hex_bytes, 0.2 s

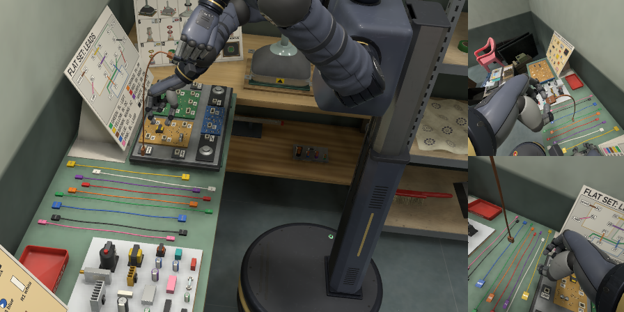R -141 930 1213, -3 94 -34, -100 1 9, 12, tips 15 27 124, 15 66 126, 6 43 74, -10 40 66, -21 39 60. L -88 662 1096, -42 91 4, 9 0 100, 4, tips 18 -33 107, 19 -59 108, 6 -45 63, -10 -43 56, -22 -42 51. Base. Camera 1899, 5 65 76, 100 -7 0

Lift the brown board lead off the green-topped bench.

8718308467D87F082EDE8800800800800800800800800800800800800800800800800800800800800800FF9800800800800800800800800800800800800800800800800800800
